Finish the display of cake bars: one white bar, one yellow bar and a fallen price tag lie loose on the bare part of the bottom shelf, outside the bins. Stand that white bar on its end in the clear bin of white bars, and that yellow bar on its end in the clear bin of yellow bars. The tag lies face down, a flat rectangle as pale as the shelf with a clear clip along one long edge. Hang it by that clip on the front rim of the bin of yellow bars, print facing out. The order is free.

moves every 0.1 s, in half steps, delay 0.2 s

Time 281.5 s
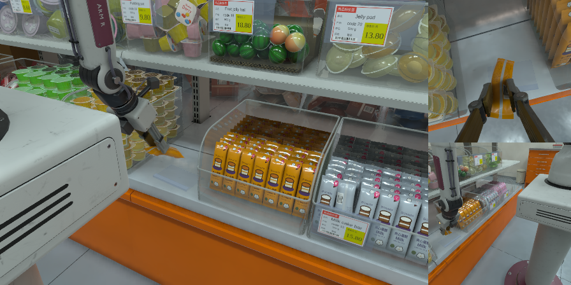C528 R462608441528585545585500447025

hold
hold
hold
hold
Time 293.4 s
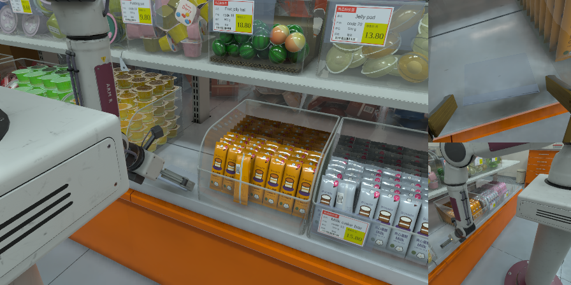C528 R470636440539572557583499444144

hold
R500500500502500500474
hold
R500500500
hold
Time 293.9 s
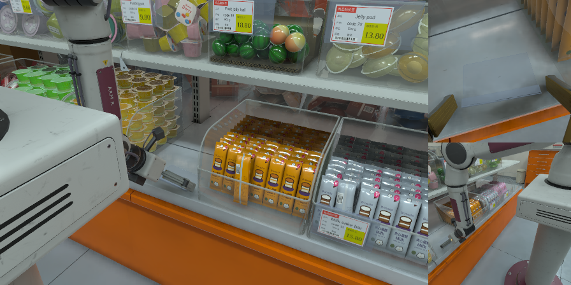C528 R470637441539572557583500444144

hold
hold
hold
hold
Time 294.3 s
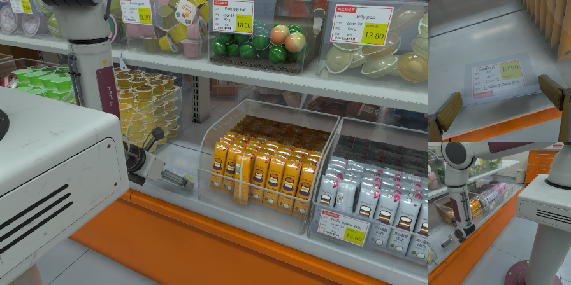C528 R470636441539572558583500444127

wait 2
R492490492498498500500
R482480480498494500500
R464480464500488500500
R454490454500484500500
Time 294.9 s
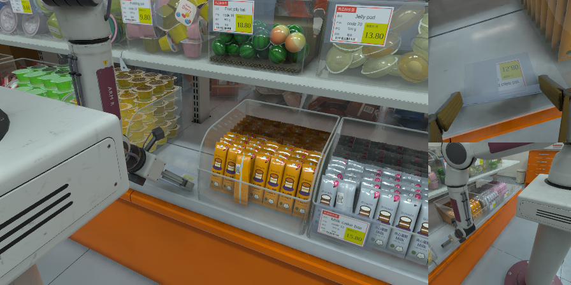C528 R469636440539572558583500444127

R456506456500486500500
R468518468500490500500
R482518482
hold
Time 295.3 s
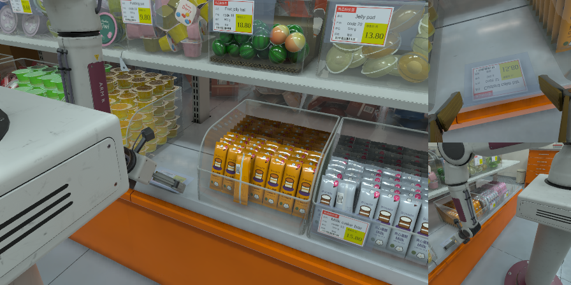C528 R463634433534572560587500451127

hold
hold
R500500498500500500517
hold
hold
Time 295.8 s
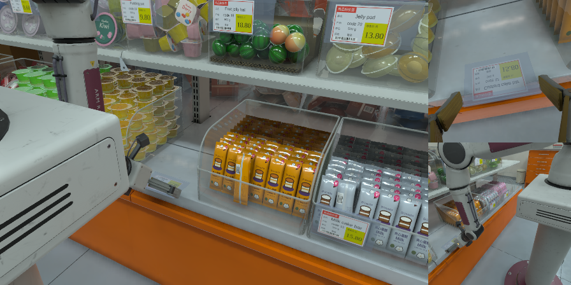C528 R461636431533572561588500452127

hold
hold
hold
R498498498
R490490484504504502500
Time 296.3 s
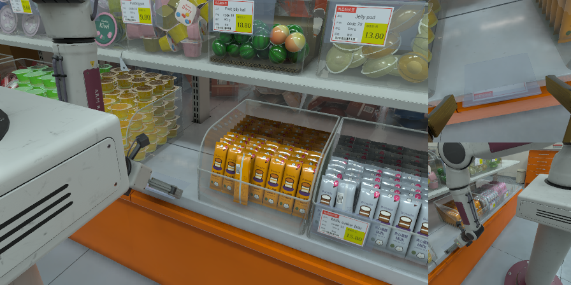C528 R461636431533572561588500453144

R482482470510510506460
R480480464522520514460
R482484468530528522460
R488492476536532528500
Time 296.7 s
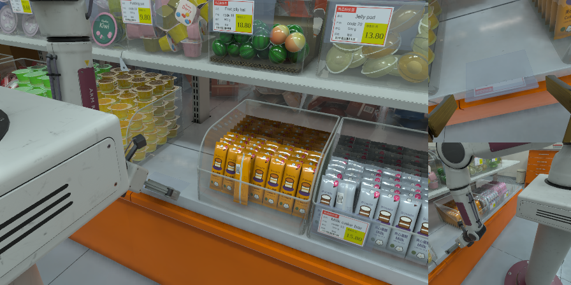C528 R459634427534570563585506448144

R492498484538534530460
R494500490538536532460
R494500492540536532460
R496500492540536532460
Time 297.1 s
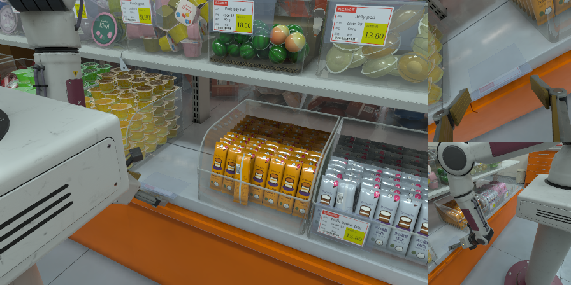C528 R457633424536562570569533436104

R496502492540534534460
R498502496538534536467
R500506498538530538500
R502508502538528538500
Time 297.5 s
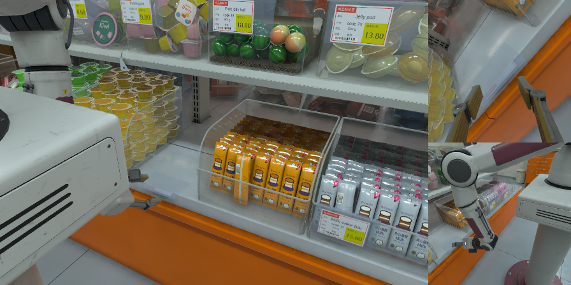C528 R456633422539552576545561434064

R502510502538526540500
R500510504540526540500
R502508504540526540500
R502508504538526540500
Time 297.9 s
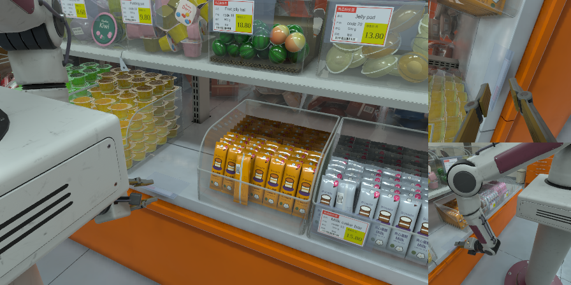C528 R456634423541544580517582446034

R502508504534524538500
R502506504530520530500
R502506500522514522500
R500504500512508514500
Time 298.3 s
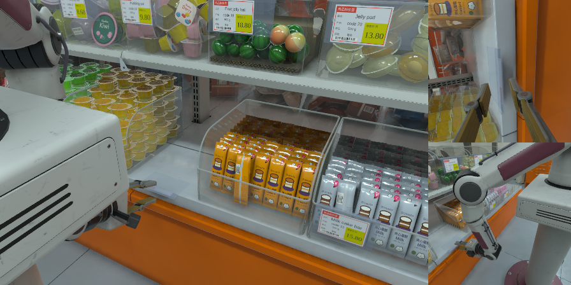C528 R457636423544536582490593464034

hold
hold
hold
R508500512
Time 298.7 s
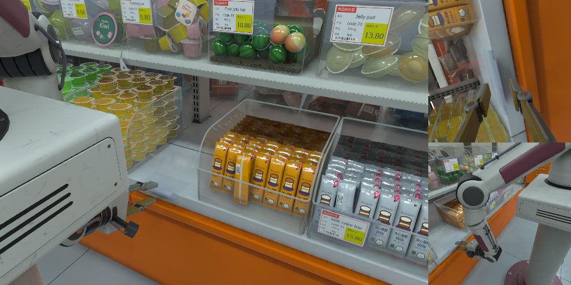C528 R457636424545535583483594470034

R514502526
R520502534
R518502532
R510492520
